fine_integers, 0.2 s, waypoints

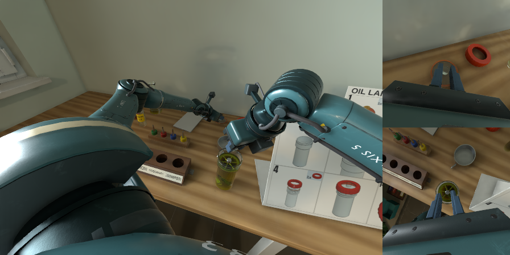R 363 192 199, 17 39 -91, 92 -40 0, 23. L 659 457 31, 81 -8 -58, -10 -99 0, 17. Base. Head 48 38. Camera 87 64 483, 53 58 -62, 74 -67 0
36328,19154,19867,-23874,-15698,-5255,2254,65898,45712,3079,27460,-1368,14176,1678,0,0,0,8377,6646

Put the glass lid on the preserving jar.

36329,19173,19844,-23885,-15706,-5254,2254,65888,45725,3068,27457,-1369,14179,1000,11,-18,0,8375,6646
